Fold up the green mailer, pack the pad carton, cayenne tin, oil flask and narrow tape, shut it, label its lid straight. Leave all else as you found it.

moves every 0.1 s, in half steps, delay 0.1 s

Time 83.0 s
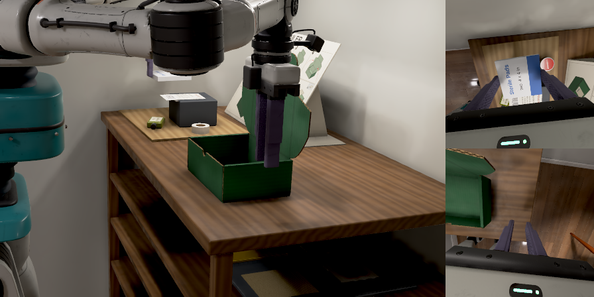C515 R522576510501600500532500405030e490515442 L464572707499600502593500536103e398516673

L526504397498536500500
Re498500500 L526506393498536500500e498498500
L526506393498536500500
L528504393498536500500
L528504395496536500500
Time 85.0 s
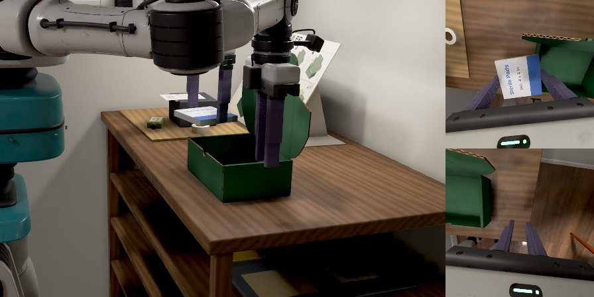C515 R522576510501600500532500405030e490515442 L496577593498600501554502416103e446518643

L542506401500532498500
L547508405498526498500
L547512411498518498500
L541512428500510500500
L531508449
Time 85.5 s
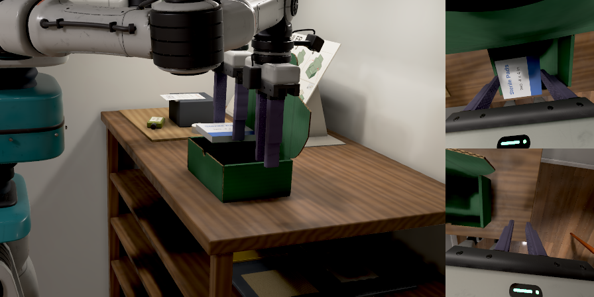C515 R522576510501600500532500405030e490515442 L508579567498600501533501405103e458518618

L518504474
hold
hold
hold
L503514508500496498500
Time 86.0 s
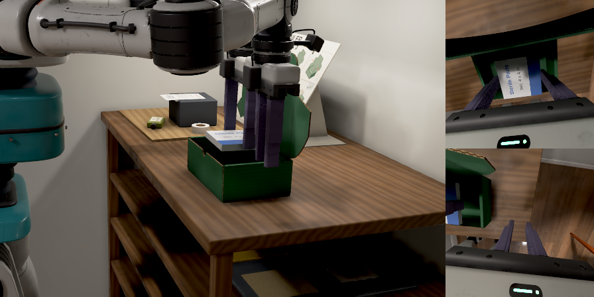C515 R522576510501600500532500405030e490515442 L512580563499600501532502405103e459518614

L504530516500494498500
L501554514
L501570506
L500576502
L500570500
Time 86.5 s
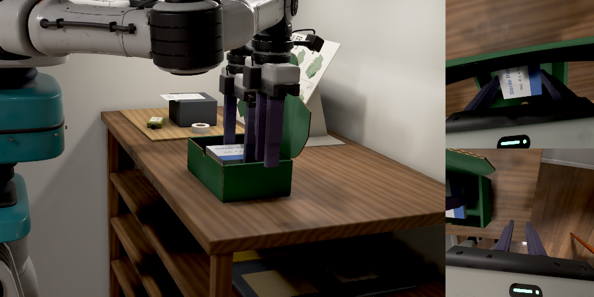C515 R522576510501600500532500405030e490515442 L512593565499600501535501406103e458525616

L498552500
L498532500500500500515
L500516500
hold
hold
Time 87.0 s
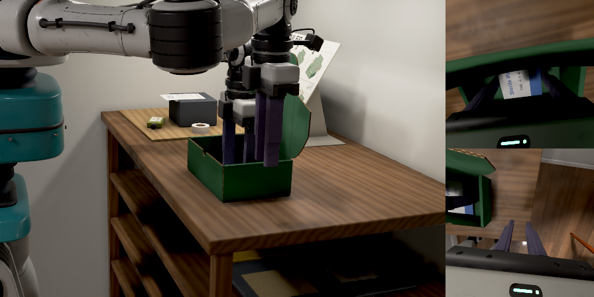C515 R522576510501600500532500405030e490515442 L512602565500600501535501406104e458529615

hold
hold
hold
hold
L498468500
L498432498
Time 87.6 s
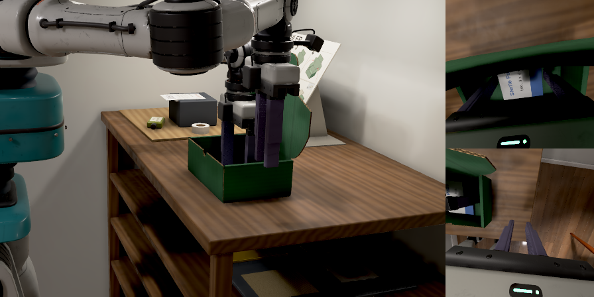C515 R522576510501600500532500405030e490515442 L512602565500600500535501406118e458528616

L498408500
L493406507500498500495
L483426530502494500500
L471452555504490498500
L462474578504486498500
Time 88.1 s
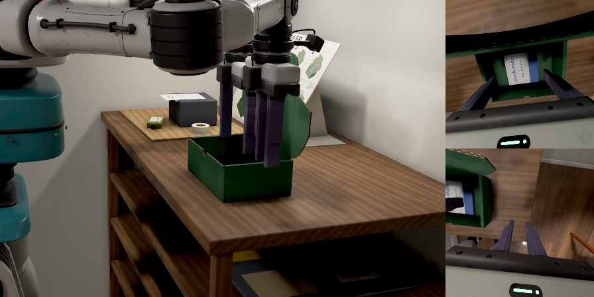C515 R522576510501600500532500405030e490515442 L509581569500600502537502407118e456518624

L455486595506484495490
L454492601506484495500
L452492601506484497500
L452492601506482497500
L452492601506482495494
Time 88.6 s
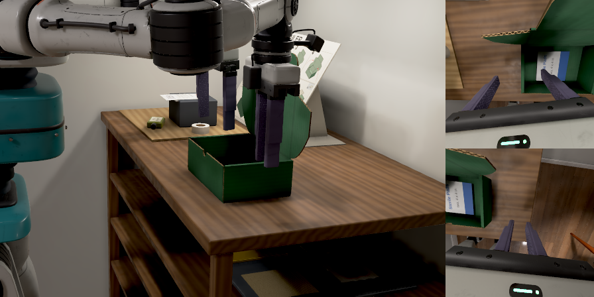C515 R522576510501600500532500405030e490515442 L497577595505600507551504414107e442516648

L456492603506484495500
L460494604508484497500
L470496607508482497500
L483498610508482495495
L493500611506482495500
